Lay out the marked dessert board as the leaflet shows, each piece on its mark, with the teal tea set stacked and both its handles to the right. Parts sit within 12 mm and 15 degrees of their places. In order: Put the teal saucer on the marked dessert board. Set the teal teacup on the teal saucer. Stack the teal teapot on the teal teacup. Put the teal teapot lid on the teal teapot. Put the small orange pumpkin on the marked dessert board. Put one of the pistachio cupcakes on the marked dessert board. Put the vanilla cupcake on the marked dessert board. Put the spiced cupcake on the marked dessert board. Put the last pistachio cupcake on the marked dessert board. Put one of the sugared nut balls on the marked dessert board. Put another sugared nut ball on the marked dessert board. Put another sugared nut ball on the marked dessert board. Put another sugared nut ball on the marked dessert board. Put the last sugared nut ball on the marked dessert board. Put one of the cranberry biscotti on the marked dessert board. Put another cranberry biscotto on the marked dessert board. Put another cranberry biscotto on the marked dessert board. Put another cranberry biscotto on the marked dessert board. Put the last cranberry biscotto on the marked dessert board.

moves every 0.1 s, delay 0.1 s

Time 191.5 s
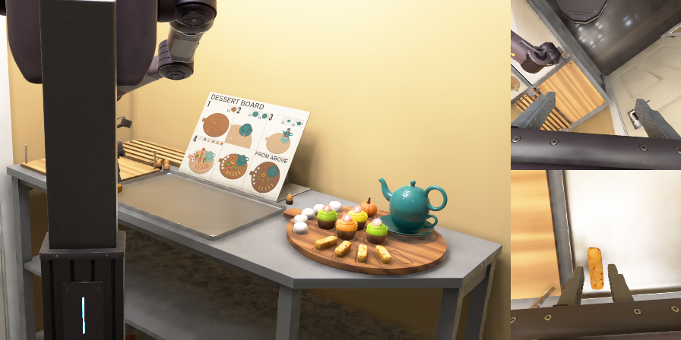C517 R403656722515597519578500438032e454556678 L349523709500600500401500483110e332455634

R501515499
R501516498
R501512498501500500484
R502509499
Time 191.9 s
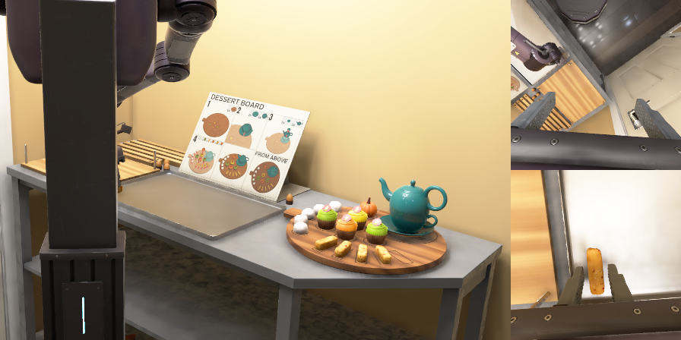C517 R403661722515597519578500438032e451558676 L349523709500600500401500483110e332455634

R501506498500500501500
R501503498
R501501499
R501500499
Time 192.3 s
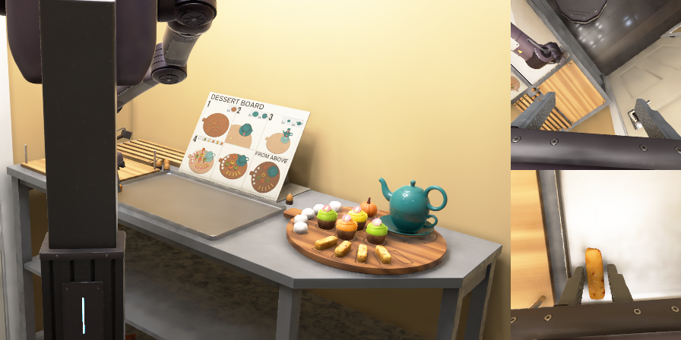C517 R403664722515597519578500438024e450559675 L349523709500600500401500483110e332455634

hold
hold
R501500499500500500495
hold
hold
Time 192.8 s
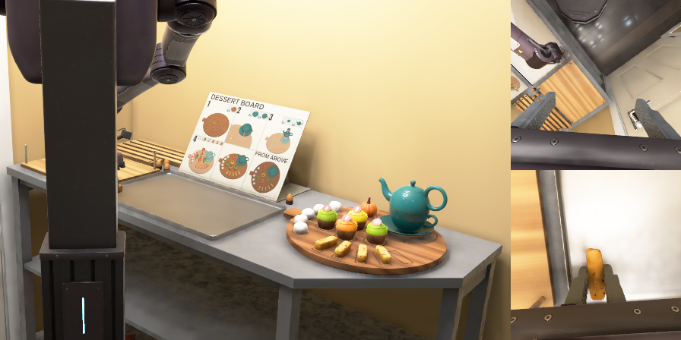C517 R403664722515597519578500438020e449559675 L349523709500600500401500483110e332455634

R503487498
R507475495500501500500
R522473488500505500500
R536476480500509500500e545498508
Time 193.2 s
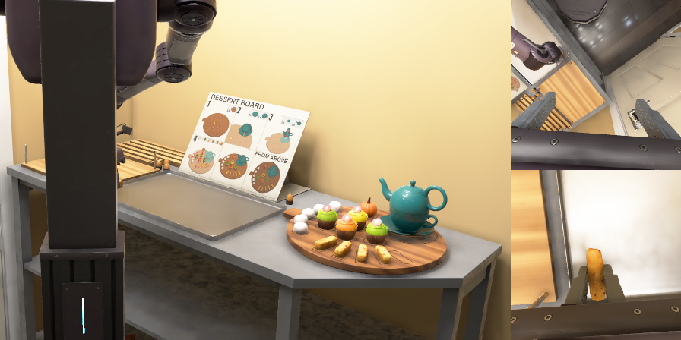C517 R404659721515597519578500437020e454558677 L349523709500600500401500483110e332455634

R545483476500512500500
R548490474499514500500
R548494473499515500500
R547495474500515499500
